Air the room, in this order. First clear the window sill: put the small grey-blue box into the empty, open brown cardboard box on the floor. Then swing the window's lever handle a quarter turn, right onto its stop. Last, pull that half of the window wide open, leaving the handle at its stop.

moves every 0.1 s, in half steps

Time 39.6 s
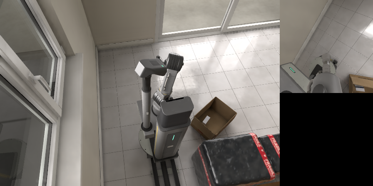C557 R523836521449583520557516581040e544730454

R500460500e500460500
R500460500e502460500
R500460500e500460500
R500460500e500460500
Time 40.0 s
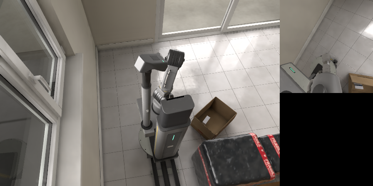C557 R523827521449583520557516581040e544721454

R500460500e500460502
R500460500e500460502
R500460500e500460500
R500460500e500460500
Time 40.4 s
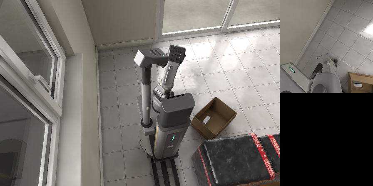C557 R523818521449583520557516581040e544712454

R500460500e500460500
R500460500e500460500
R500460500e500460500
R500464500e505462503
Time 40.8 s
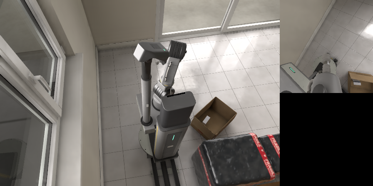C557 R523809521449583520557516581040e544703454

R500472500e510464508
R500480500e510472508
R498486500e503484503
hold
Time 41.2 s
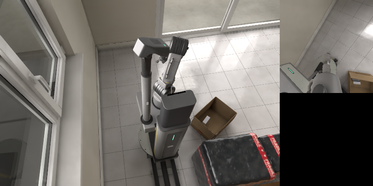C557 R523806521449583520557516581040e546697455

hold
hold
hold
R475494500502496500500
R446492497501492498500
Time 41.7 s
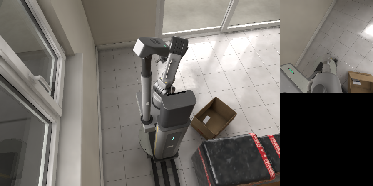C557 R521805521448583520556515581040e545697455

R420490493501488496500
R401486491501486496500
R393486485503484495500
R392486481505482495500
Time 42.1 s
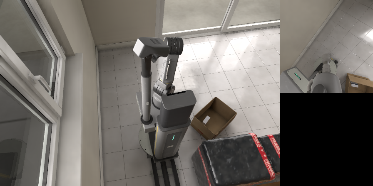C557 R501803519450585515548512587040e537696454

R396486478507482496500
R397486474510482498500
R398484469510482500500
R397484465509482502500
